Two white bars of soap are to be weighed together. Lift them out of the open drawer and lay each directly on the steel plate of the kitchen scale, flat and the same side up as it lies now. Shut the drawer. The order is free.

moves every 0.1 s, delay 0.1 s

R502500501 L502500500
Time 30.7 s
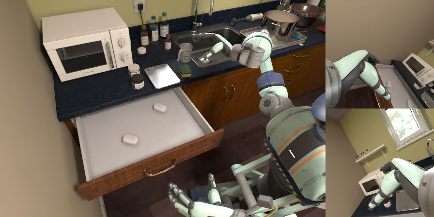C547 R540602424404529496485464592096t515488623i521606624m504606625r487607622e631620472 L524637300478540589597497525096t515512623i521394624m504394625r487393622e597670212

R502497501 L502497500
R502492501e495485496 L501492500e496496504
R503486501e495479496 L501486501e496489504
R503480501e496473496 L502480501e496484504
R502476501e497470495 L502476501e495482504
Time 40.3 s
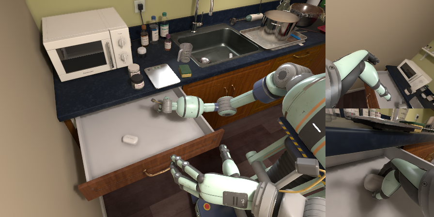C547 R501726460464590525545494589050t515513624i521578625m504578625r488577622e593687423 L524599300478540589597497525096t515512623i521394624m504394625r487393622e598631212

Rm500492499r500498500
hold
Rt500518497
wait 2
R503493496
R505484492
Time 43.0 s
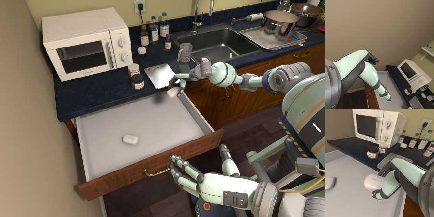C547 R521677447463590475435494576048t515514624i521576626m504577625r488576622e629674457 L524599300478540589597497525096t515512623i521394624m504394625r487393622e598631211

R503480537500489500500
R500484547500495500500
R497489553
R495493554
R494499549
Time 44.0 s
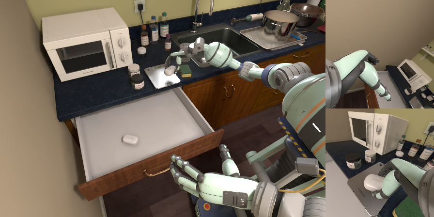C547 R516672487467590471425494565048t515514624i521576626m504577625r488576622e628661466 L524599300478540589597497525096t515512623i521394624m504394625r487393622e598631211

R502499500
hold
R502500500
R501507499
R500514498500499500500
R501517498
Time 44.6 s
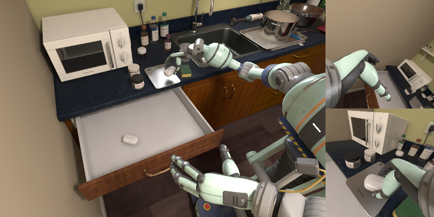C547 R516674487467590471425493565048t515514624i521576626m504577625r488576622e628662466 L524599300478540589597497525096t515512623i521394624m504394625r487393622e598631211

R501516499
R502513499
R501507499
R502504499
hold
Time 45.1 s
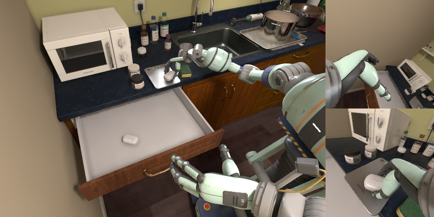C547 R516681487467590471424493565048t515514624i521576626m504577625r488576622e629665464 L524599300478540589597497525096t515512623i521394624m504394625r487393622e598631212

R502499500
hold
hold
R502501500
R502502500
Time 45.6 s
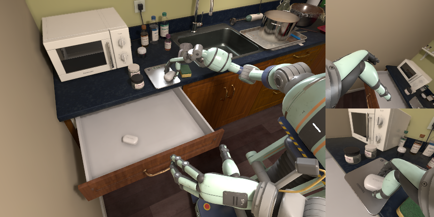C547 R516681487467590471424493565048t515514624i521576626m504577625r488576622e629665464 L524599300478540589597497525096t515512623i521394624m504394625r487393622e598631212

R502499500500500500500 L502500500
hold
hold
hold
hold
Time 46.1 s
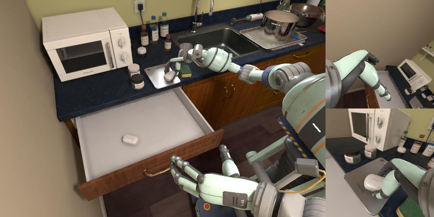C547 R516681487467590471424493565048t515514624i521576626m504577625r488576622e630665464 L524599300478540589597497525096t515512623i521394624m504394625r487393622e598632211

hold
Rt501517498i499490498m501494498
R501499499499499500500t500508499i499495499m500497499r500499500
R502498499t500499500i501500500m499500500r500501500
R502498499i501501500m500501500
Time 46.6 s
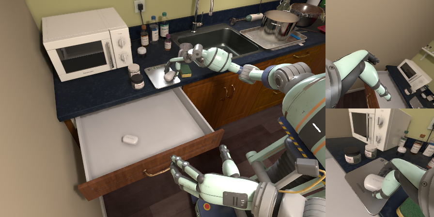C547 R516681487467590470424494564048t515513624i521577625m504577625r488576622e629665464 L524599300478540589597497525096t515512623i521394624m504394625r487393622e598632211

R502498499m500501500
R502497499t500501500i500501500m500501500r500502500
R502495500t500499500i500502500m500502500r500502500
R501490500t500496500i499506500m500506500r500506500
R501482499t500492500i499511500m500509500r500509500
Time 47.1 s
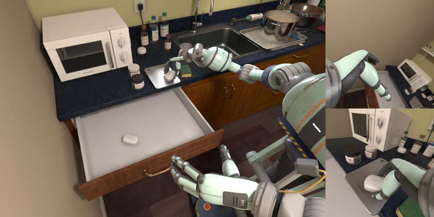C547 R516680486468590470424494564054t515511624i522579626m504579625r488579622e629664464 L524599300478540589597497525096t515512623i521394624m504394625r487393622e598632211

R500474497t500491500i500511500m500511500r500512500
R498469494t500491500i500509500m500510500r500511500
R493473488501499501500t500496500
R488480480502497501500
R483489469504493501500
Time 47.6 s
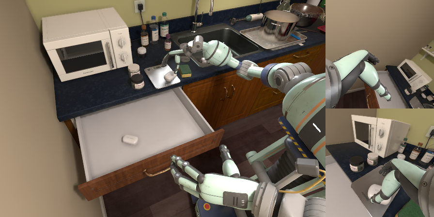C547 R513667483467590471423492564078t515500625i521593626m504593626r488593622e626660467 L524599300478540589597497525096t515512623i521394624m504394625r487393622e598632211

R480493461506489502500
R480496460508487502500
R482497463509485503500e479483505
R484499466509484503500
R485500468509484503500
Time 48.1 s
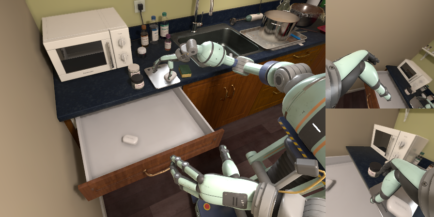C547 R502664463470593477412482543078t515500625i521593626m504593625r488594622e619654469 L524599299478540589597497525096t515512623i521394624m504394625r487393622e598632211

R486499469510484503500
R486499469510484503500
R486499469509484504500
R486499470509484504500
R485500469509483503500
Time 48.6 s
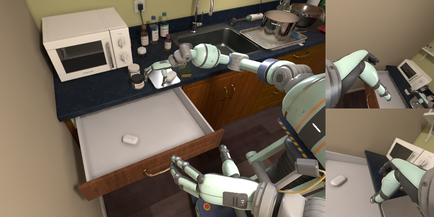C547 R492664446471595486404473511078t515500625i521593626m504593625r488594622e611648470 L524599299478540589597497525096t515512623i521394624m504394625r487393622e598632211

R485499469509484503500
R485499468509484503500
R485500468510484503500
R485501469510484503500
R485501469509484504500
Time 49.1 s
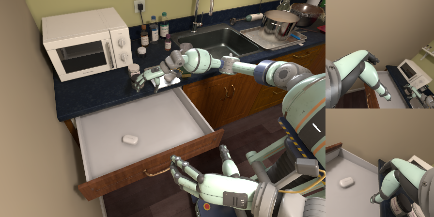C547 R483664430470595495408470477078t515500625i521593626m504593625r488594622e598650464 L524599299478540589597497525096t515512623i521394624m504394625r487393622e598632211

R485502469509484504500
R485504470509484503500
R485505470510484503500
R485507471510485503500
R485510472509485503500
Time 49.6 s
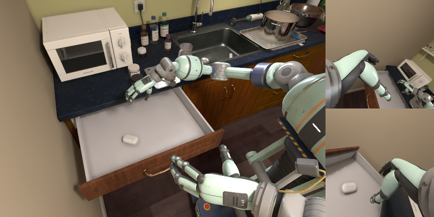C547 R473667413465594503421472445078t515500625i521593626m504593625r488594622e585653455 L524599299478540589597497525096t515512623i521394624m504394625r487393622e598632211

R485513472509484503500
R485516475510484503500
R486518477510484503500
R487522480509484503500
R488525483509485503500
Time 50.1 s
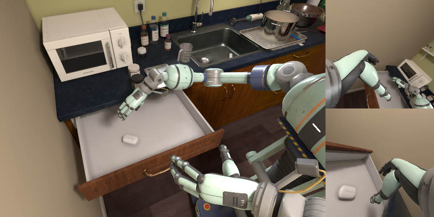C547 R463675400459591509443482420078t515500625i521593626m504593625r488594622e573654443 L524599299478540589597497525096t515512623i521394624m504394625r487393622e598632211

R490530488510485503500
R491534492510484503500
R493542498509484503500
R495547502508486503500
R498546506506490503500
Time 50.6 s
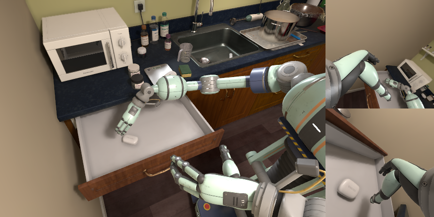C547 R457695395452587512469495405078t515500625i521593626m504594625r488594622e567656432 L524599299478540589597497525096t515512623i521394624m504394625r487393622e598632211

R500542508504494502500
R501531508
R502520505501499500500
R503509502501500500500
hold
